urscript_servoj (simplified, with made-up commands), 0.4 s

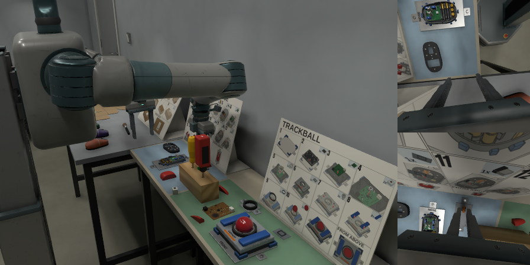R joints 85 -1 -112 83 87 -68 85, 559 104 49, 0 0 -100, 0 -100 0, 17. L joints 71 78 -97 126 -109 72 -36, 410 427 72, 0 0 -100, -100 -4 0, 76. Torso joints 775. Base. Camera -13 -1050 656, 41 84 -36, 89 -45 -3
right: servoj([1.4791, -0.0115, -1.9538, 1.4425, 1.5199, -1.1820, 1.4847])
right: rq_move(222)
left: servoj([1.2361, 1.3629, -1.6876, 2.1978, -1.9052, 1.2554, -0.6332])
left: rq_move(105)
set_torso([0.775])
set_base([0.000, 0.000, 0.0000])

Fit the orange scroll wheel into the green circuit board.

right: servoj([1.4594, -0.0168, -1.9607, 1.4239, 1.5070, -1.1731, 1.4785])
set_base([0.000, 0.000, 0.0004])
